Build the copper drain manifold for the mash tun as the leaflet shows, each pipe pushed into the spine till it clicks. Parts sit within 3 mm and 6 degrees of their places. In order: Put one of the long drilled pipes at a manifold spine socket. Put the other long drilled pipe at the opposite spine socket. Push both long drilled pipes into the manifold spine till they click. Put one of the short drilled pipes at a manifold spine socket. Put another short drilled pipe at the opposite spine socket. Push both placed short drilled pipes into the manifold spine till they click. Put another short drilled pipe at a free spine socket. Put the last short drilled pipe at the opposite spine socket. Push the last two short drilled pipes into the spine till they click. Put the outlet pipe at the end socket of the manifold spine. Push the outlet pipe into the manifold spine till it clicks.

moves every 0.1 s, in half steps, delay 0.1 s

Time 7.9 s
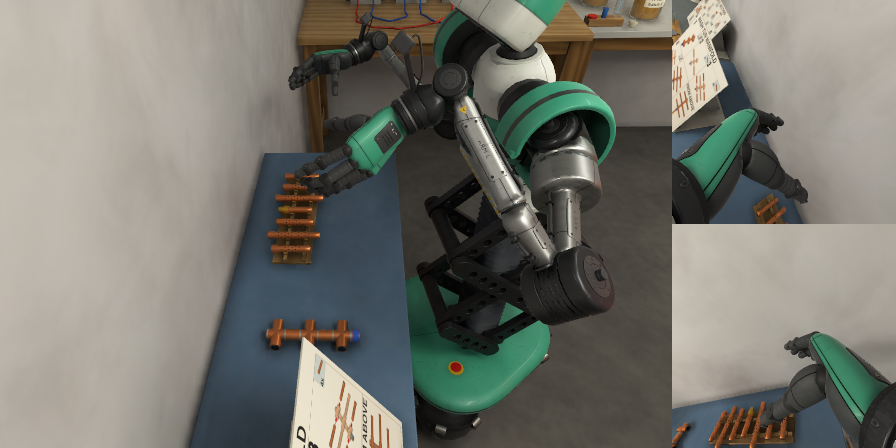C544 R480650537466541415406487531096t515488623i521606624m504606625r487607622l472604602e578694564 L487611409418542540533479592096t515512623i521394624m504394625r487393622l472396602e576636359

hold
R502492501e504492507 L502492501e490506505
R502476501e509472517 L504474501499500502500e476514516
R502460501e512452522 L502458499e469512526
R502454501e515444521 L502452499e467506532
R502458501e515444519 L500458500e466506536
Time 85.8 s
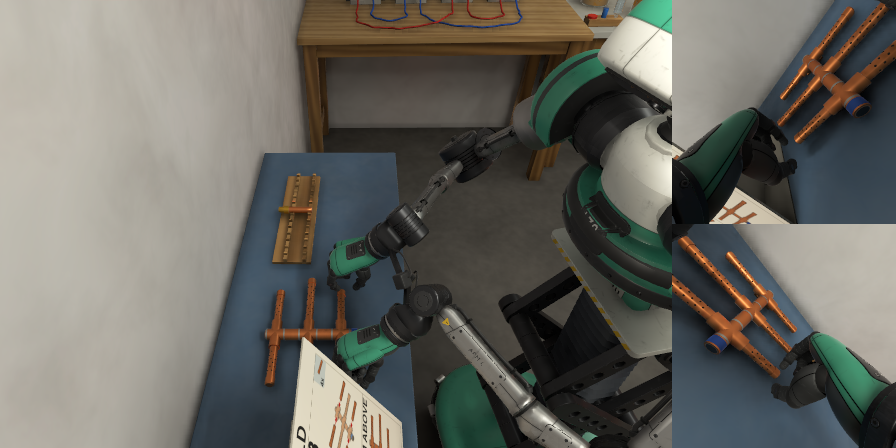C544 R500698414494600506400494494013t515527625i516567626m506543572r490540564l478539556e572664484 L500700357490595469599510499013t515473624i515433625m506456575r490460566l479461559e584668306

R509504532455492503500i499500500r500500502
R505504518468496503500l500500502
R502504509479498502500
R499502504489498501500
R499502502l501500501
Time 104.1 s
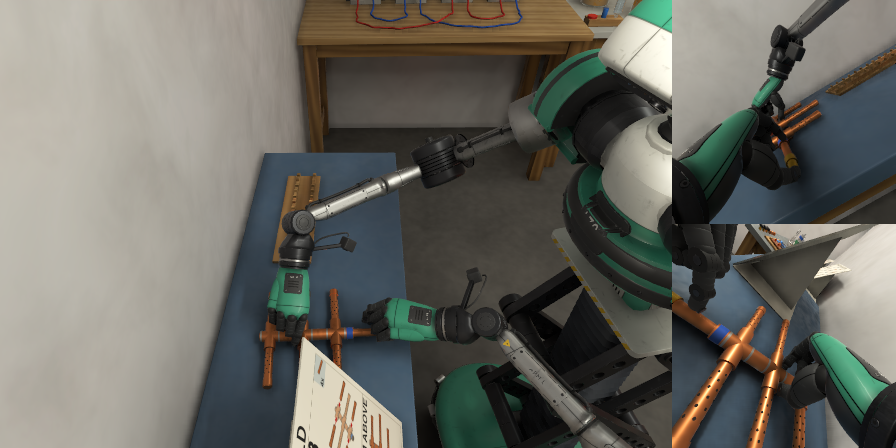C544 R473704385486597480502480402008t510531623i515562626m507545563r490543556l478541551e548655459 L515702389452584525585552488027t515481624i515422625m506456575r490460566l479461559e607677302

Rt500498500i500500499 L510500495t495476493e508498494
Rt500497500i500500499 L512496495498498506500t498482494e512500495
R507500498501496498500t501494500i500504499m500500502r500500501l500499501 L516492496t499488496
R506496500t504488500i500510499m500501504r500498503l500499504 L517484491t500493498
R504488501t505486501i501515499m500499506r500499506l500499503 L518476480t501500500
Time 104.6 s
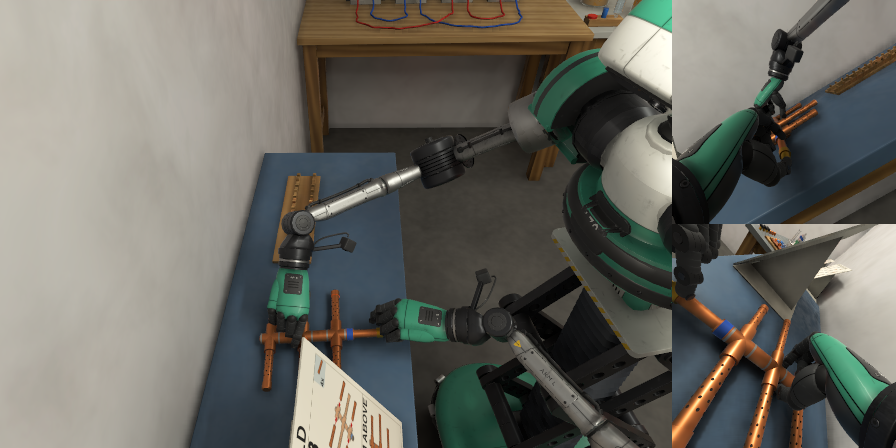C544 R474704384487597480503481402016t510526623i515568625m507545564r490541557l478541552e548655458 L519701388449583523583554488008t510462619i515422625m506456575r490460566l479461559e611677300

R504476507t504491501i501515499m500497506r500499504l501499506 L524470463t504517504
R506466516m500498506r500500503l501499504 L525464445t505521505
R512454535m500500505r500500502l501499504 L526464426t504518503
R517448555i500497501r500500502 L526464414499502502500e534434416
R522444573i499495501r500500502 L525470418e530426419
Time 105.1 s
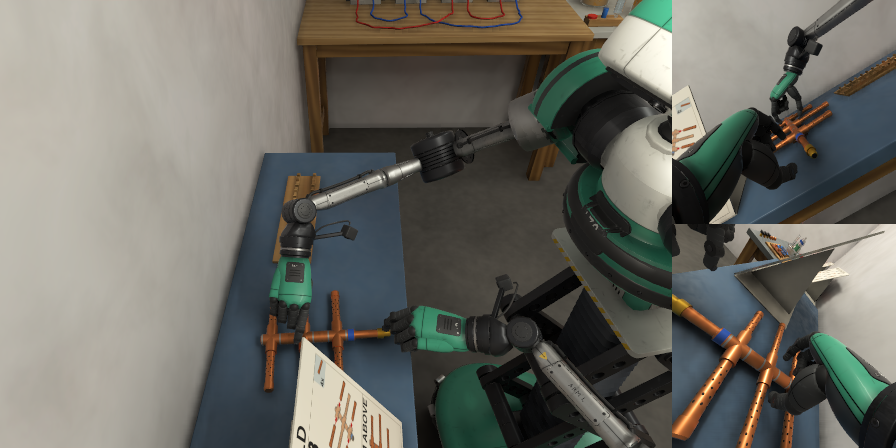C544 R476695390486597481504481402034t515515624i516584624m507543573r490540563l479539559e550654467 L525693373449583523583554488028t515482624i515422625m506456575r490460566l479461559e618666284

R523444582i499495501r500500502 L519474430
R525448578499500498500i500497500r500500502 L513480450
R521456569 L508488467
R514468550 L503494484
R509480532 L502498494
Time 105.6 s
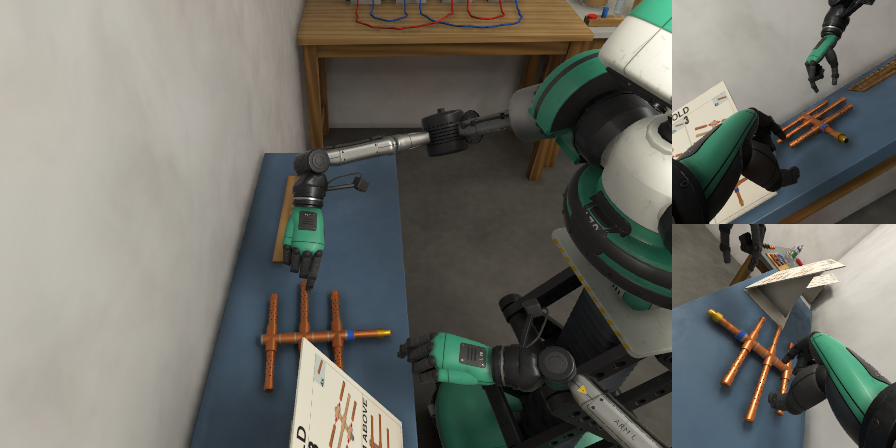C544 R482682410486597481504481402031t515515624i515578625m507544574r490540566l479539559e556650483 L529688359449583524583555488030t515484624i515422625m506456575r490460566l479461559e623654274

R504490516
hold
hold
hold
hold
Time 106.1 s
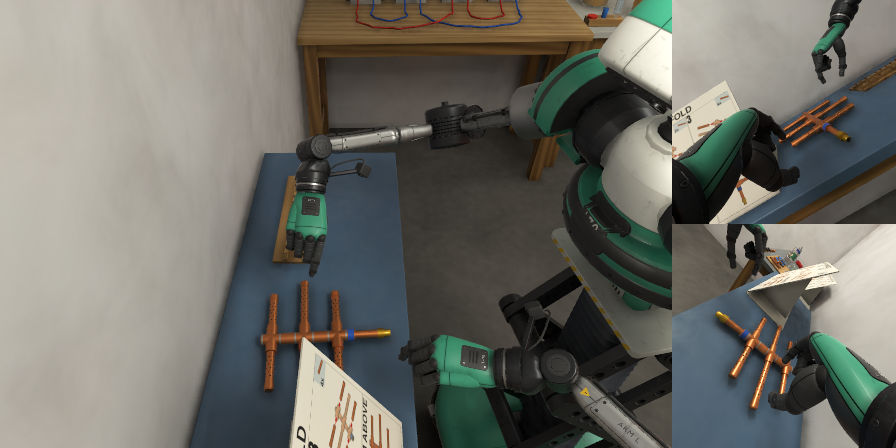C544 R482680413487597480504481402031t515515624i515578625m507544574r490540566l479539559e557650484 L529688358449583524583555488030t515484624i515422625m506456575r490460566l479461559e623654274

hold
hold
hold
hold
hold
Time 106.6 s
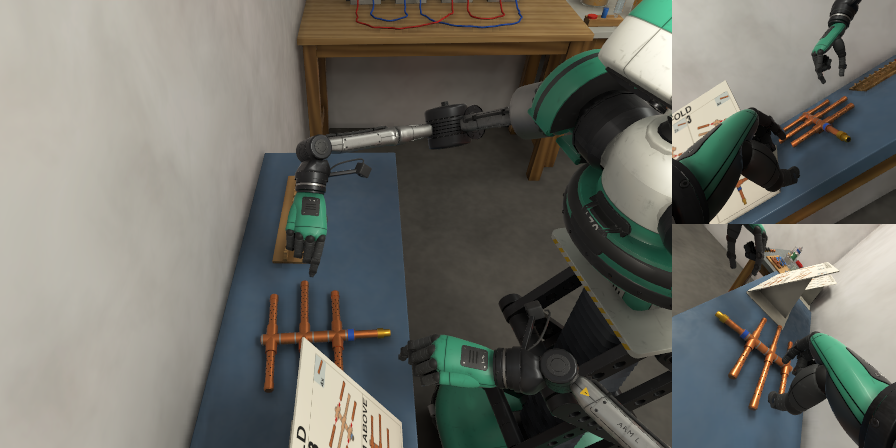C544 R482680413487597481504481402031t515515624i515578625m507544574r490540566l479539559e557650484 L529688358449583523583555488030t515484624i515422625m506456575r490460566l479461559e623654274

hold
hold
hold
hold
hold
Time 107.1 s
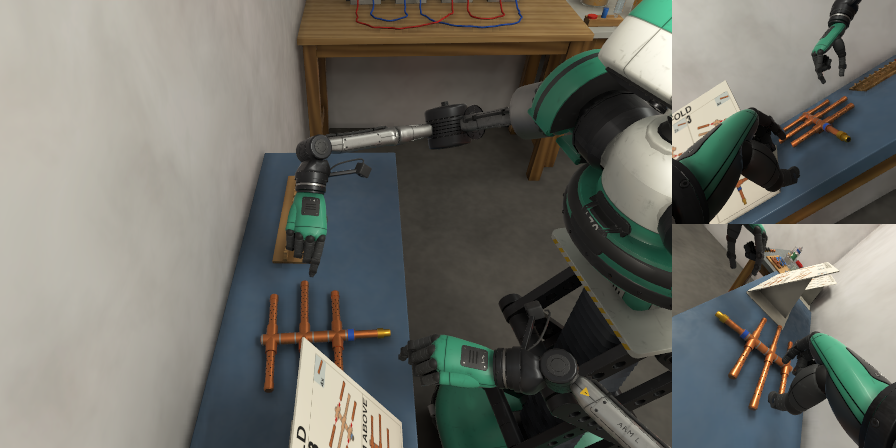C544 R482680413487597481504481402031t515515624i515578625m507544574r490540566l479539559e557650484 L529688358449583523583555488030t515484624i515422625m506456575r490460566l479461559e623654274

done
